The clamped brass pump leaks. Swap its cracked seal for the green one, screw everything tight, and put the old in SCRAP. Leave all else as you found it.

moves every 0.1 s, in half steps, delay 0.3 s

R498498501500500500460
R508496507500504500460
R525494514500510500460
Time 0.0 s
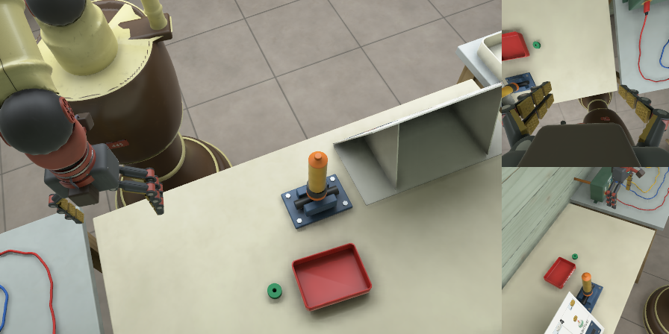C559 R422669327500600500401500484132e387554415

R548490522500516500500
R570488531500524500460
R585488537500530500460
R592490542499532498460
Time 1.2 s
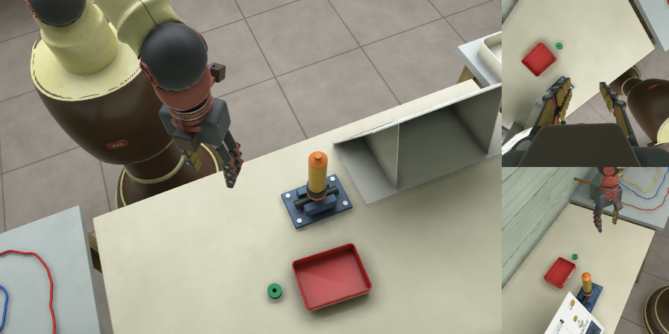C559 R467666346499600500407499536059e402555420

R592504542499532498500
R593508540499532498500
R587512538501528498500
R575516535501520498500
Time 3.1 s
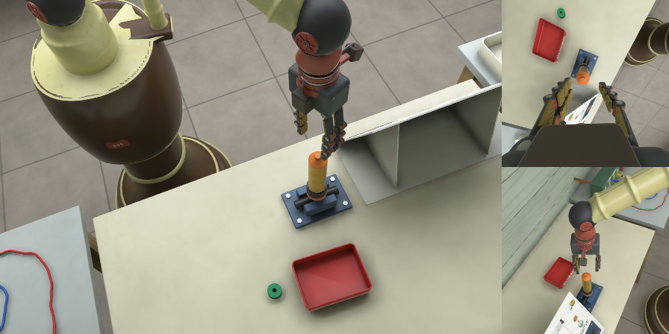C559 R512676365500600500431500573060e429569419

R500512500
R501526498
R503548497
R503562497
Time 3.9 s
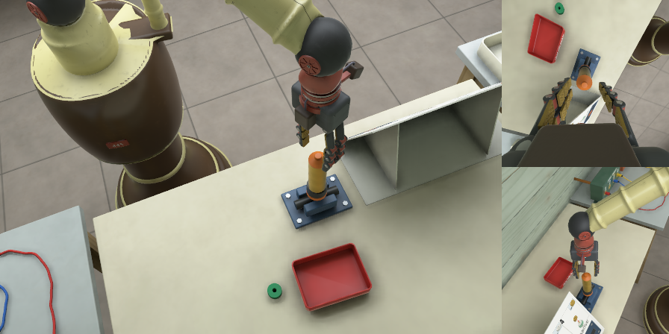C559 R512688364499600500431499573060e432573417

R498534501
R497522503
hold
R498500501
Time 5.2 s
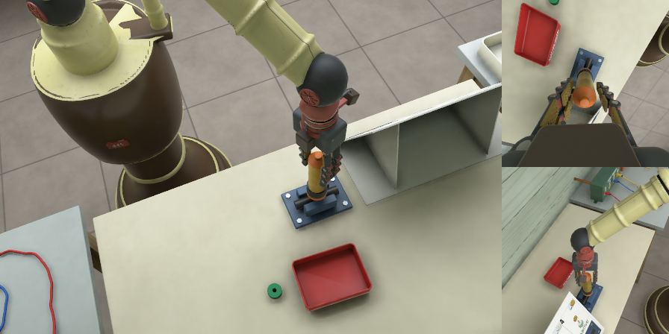C559 R512703364500600500431500573044e437580413

hold
hold
hold
hold
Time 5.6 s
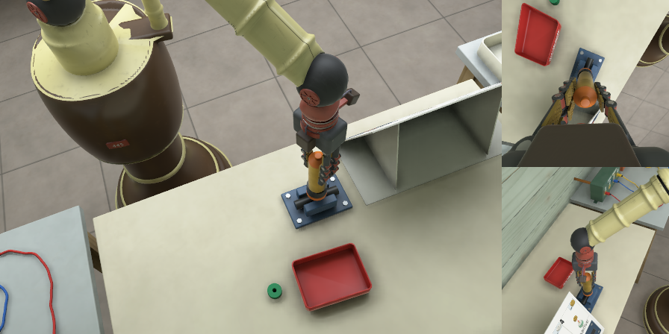C559 R513703364500600500432500573039e437580413

R497498503500484500500
R497498503500466500500
R497498503500448500500
R497498503500430500500
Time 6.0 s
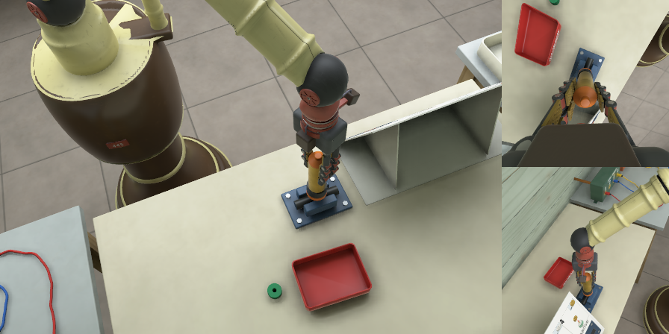C559 R513703364500600500431500572038e437580413

R497498503500410500500
R497498503500396500500
R497498503500390500500
R497498503500390500500
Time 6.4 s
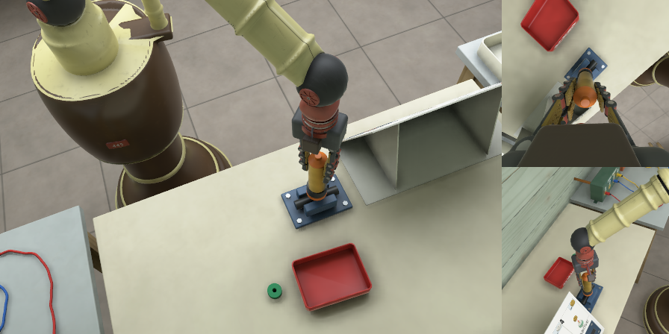C559 R513703364500600500407500536038e437580413

R497498503500390500500
R497498503500390500500
R497498503500390500500
R497498503499392502500
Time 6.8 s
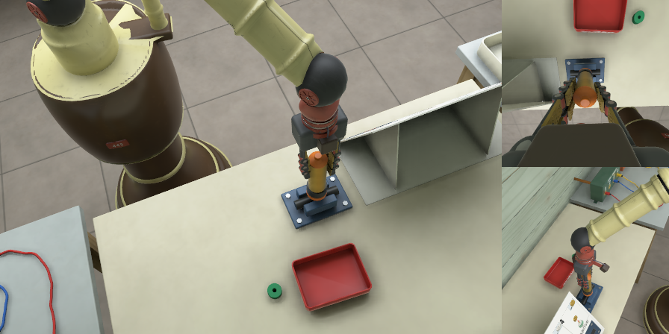C559 R513703364500600500410500456038e437579414

R497498503499392502500
R497498503499390502500
R496498505499390502500
R496498505500390500500
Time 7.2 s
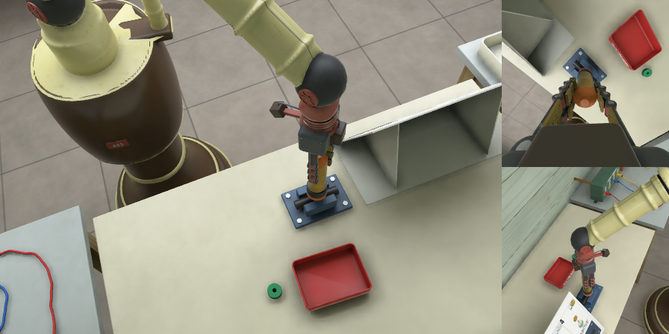C559 R513703364500600500461500408038e436579413

R496498505500390500500
R497498503498390499500
R497498503498390499500
R497498503498390499500
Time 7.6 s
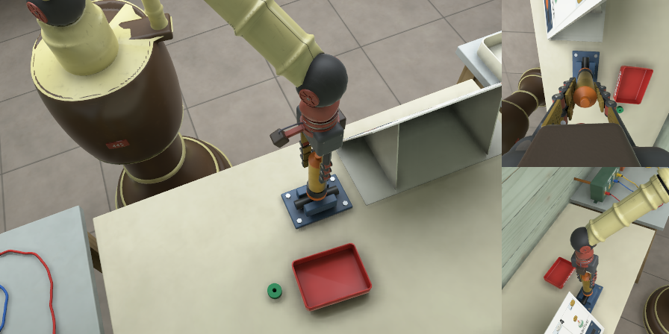C559 R513703364500600500550500414038e437580413

R497498503498390499500
R497498503500390500500
R497498503500390500500
R497498503500398500514
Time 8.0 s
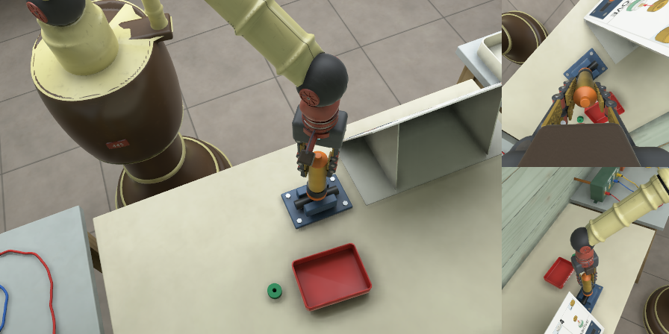C559 R513703364500600500598500479038e437580413

R497498503500438500510
hold
R497498503500498500500
hold
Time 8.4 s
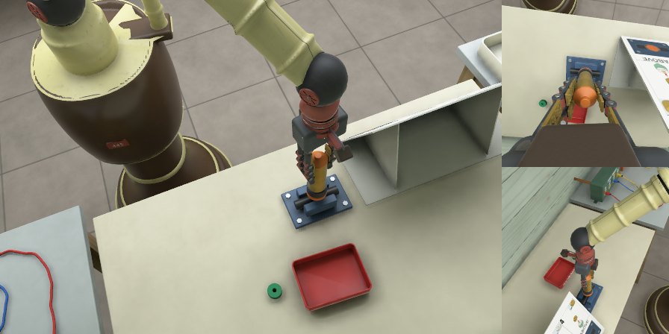C559 R513703364500600500585500552038e437580414

hold
hold
hold
R498498501500542500500
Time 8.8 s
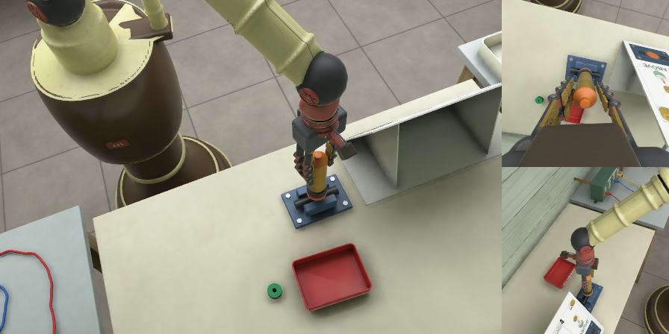C559 R513703364500600500583500555049e437580414

R498498501500586500500
R498498501498602499500
R498498501498602499500
R498498501500602500500
R498498501501604498500
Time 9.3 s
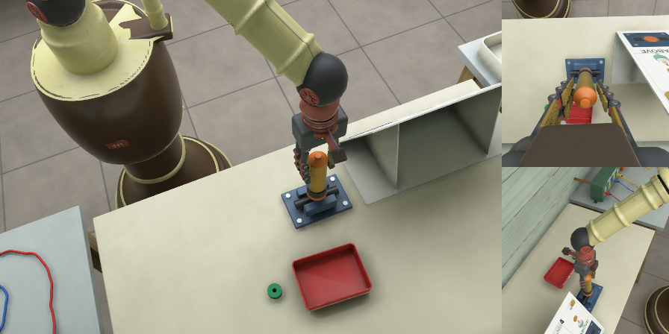C559 R513703364500600500593500536049e437580414

R498498501501604498500
R498498501500602500500
R498498501500602500500
R498498501500602500500
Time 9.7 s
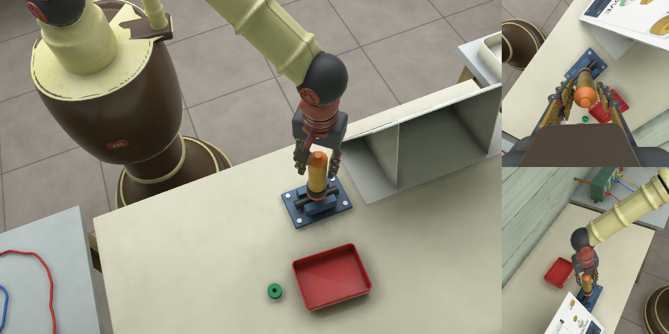C559 R513703364500600500587500450049e436580414

R498498501500602500500
R498498501500602500500
R497500503500602500500
R497498503501602498500
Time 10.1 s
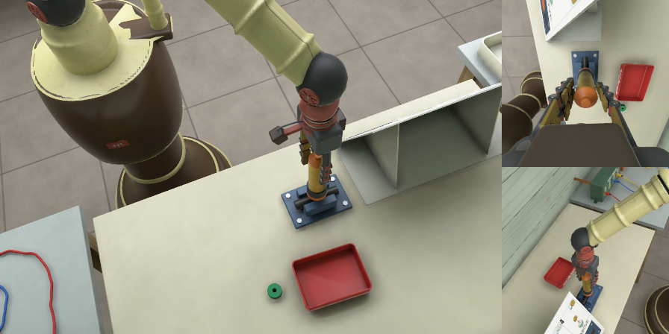C559 R513703364500600500527500404049e436580414

R498498501501604498500
R498498501500604500500
R498498501500602500500
R498498501500602500500
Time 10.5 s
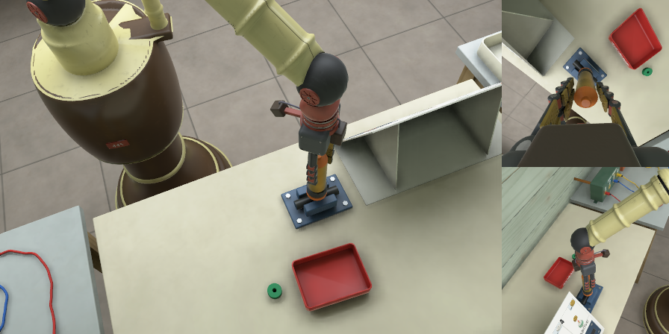C559 R513703364500600500451500413049e437580414

R498498501500602500500
R498498501500602500500
R498498501499602498500
R498498501499602498500
